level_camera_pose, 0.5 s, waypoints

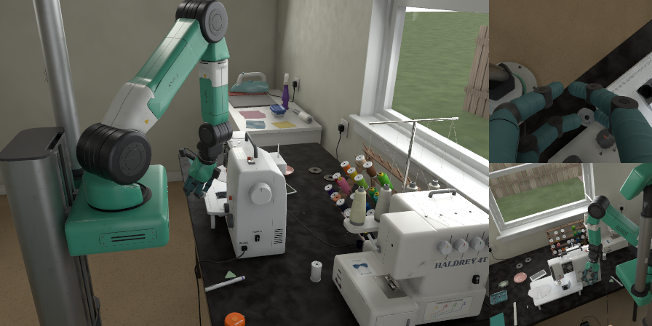R -156 608 1171, -30 91 29, 41 -15 90, 5, tips 18 -15 147, 18 6 145, -18 35 146, -18 4 137. Camera 795, 0 40 92, 100 0 0
R461652543470591529541485590005t500500500i500500500m500500500r500500500

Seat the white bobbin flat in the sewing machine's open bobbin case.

R458653560481595523569497572005m500496499r500503499
